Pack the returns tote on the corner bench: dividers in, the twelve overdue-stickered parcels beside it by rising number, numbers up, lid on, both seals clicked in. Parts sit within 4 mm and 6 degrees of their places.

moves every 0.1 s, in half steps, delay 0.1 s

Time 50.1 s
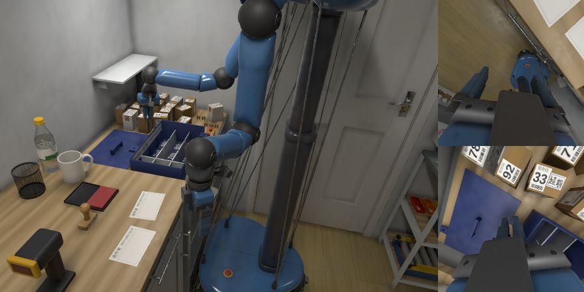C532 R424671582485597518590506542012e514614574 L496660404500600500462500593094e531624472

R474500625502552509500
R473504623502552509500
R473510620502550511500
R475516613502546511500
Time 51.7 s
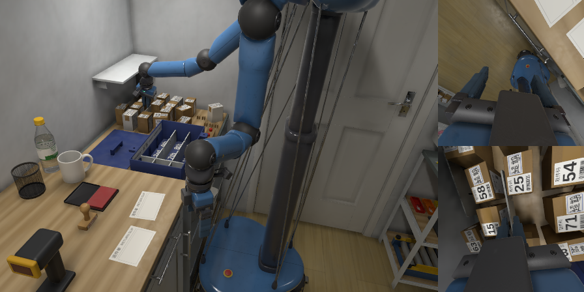C532 R414679629489595529596518479012e494600593 L496662404500600500462500593094e531624472

Re509544498 L500532500e500536500
Re509544498 L500534500e500538500
Re507542499 L500534500e500536500
Re504536499 L500530500e500532500
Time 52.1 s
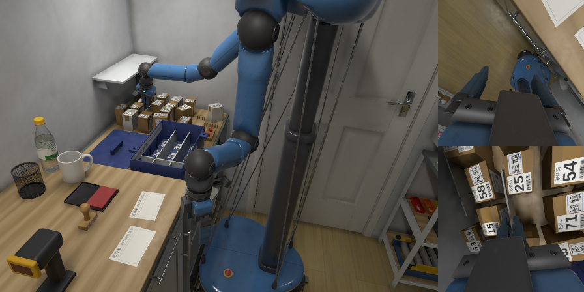C532 R413679629489595529596518479012e496610592 L496669404500600500462500593094e531632472

R501500501e503530500 L500526500e500528500
R500502500e500520500 L501520499e500520500
Re500510500 L501510499e500512500
R500500500
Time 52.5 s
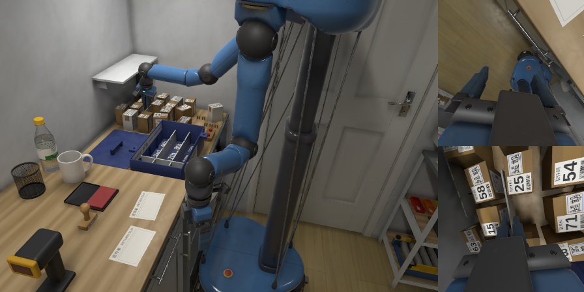C532 R413679629489595529596518479012e497617592 L496675404500600500462500593094e531638472

L500500500
hold
hold
R500510503
R498518504
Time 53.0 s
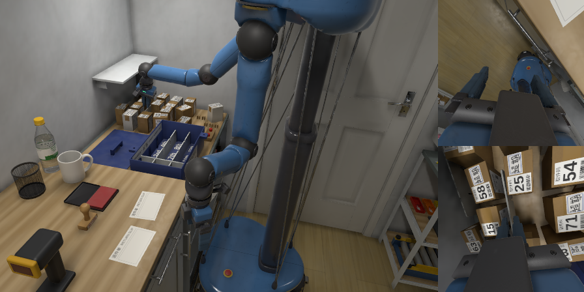C532 R413680630489595529596518479012e497617592 L496675404500600500462500593094e531638472

R497520505
R497516505
R498512504
R500510503
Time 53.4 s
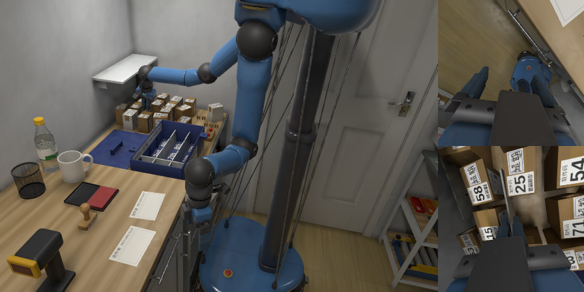C532 R413684631489595529596517479012e496616593 L496675404500600500462500593094e531639472

hold
R501502501499500499500
hold
hold
